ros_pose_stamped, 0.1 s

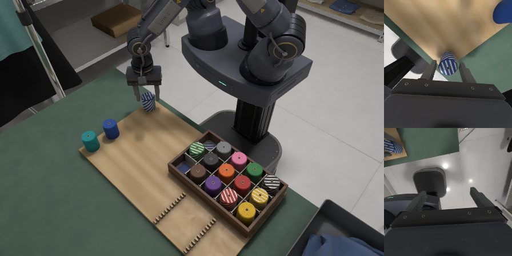R 281 -302 261, 0 0 -100, 0 -100 0, 110. L 424 -66 66, 0 0 -100, 76 -65 0, 57. Base. Camera 806 611 780, -43 -49 -76, -75 66 -1
right_pose: {position: {x: 0.2810, y: -0.3016, z: 0.2608}, orientation: {x: -1.000, y: 0.000, z: 0.001, w: 0.000}}
right_gripper: {position: 0.1100}
left_pose: {position: {x: 0.4240, y: -0.0664, z: 0.0659}, orientation: {x: 0.908, y: 0.419, z: 0.000, w: 0.001}}
left_gripper: {position: 0.0566}
base: {forward: 0.0000, left: 0.0000, turn_left: 0.000}

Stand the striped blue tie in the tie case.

right_pose: {position: {x: 0.2811, y: -0.3015, z: 0.2607}, orientation: {x: -1.000, y: 0.000, z: 0.000, w: 0.000}}
left_pose: {position: {x: 0.4248, y: -0.0658, z: 0.0662}, orientation: {x: 0.908, y: 0.419, z: 0.000, w: 0.000}}
left_gripper: {position: 0.0396}
